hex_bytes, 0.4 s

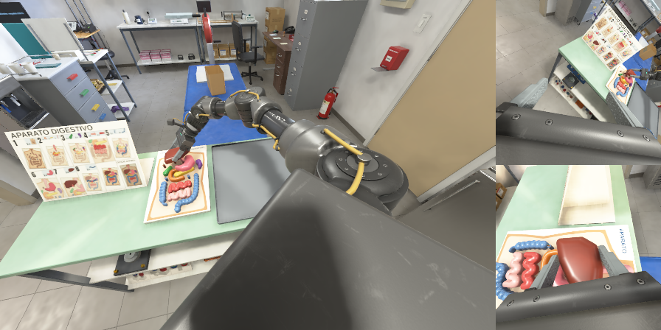R -350 551 559, -65 69 -30, -41 1 91, 74. L -526 274 -201, -36 63 69, 71 -29 64, 110. Base. Head -50 49. Camera 1488, 0 75 66, 100 0 0

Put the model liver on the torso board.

8D08489D18008008006AD800800800800800800000800800800800800
